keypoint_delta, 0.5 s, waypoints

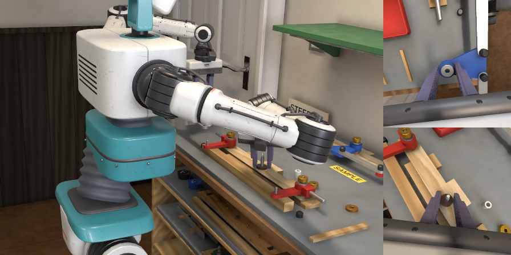R 229 570 1398, 14 82 55, 97 0 -24, 31. L 53 499 1753, 0 100 0, -90 0 -44, 39. Base. Camera 623, 1 32 95, 100 -3 0

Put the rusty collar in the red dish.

R500472500529500493470500508 L500499500508499504491500495 B500500500
